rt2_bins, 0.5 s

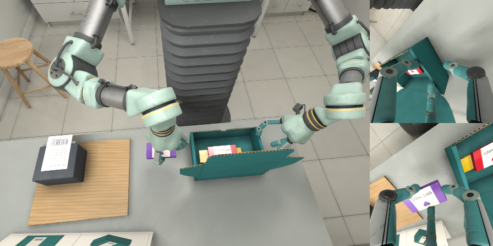R 486 -166 110, 0 0 -100, 85 52 0, 52, tips 0 -35 147, 27 16 146, -31 17 147. L 485 160 76, 1 -48 -88, -1 88 -48, 58, tips 0 37 146, 32 -19 146, -32 -19 147. Base. Camera 708 -139 697, -46 5 -89, 10 100 1

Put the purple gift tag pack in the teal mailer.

0 132 219 128 127 128 126 189 128 128 128 128 128 128 128 128 128 128 129 128 128 128 128 155 128 128 128 128 128 128 128 128 128 128 128 128
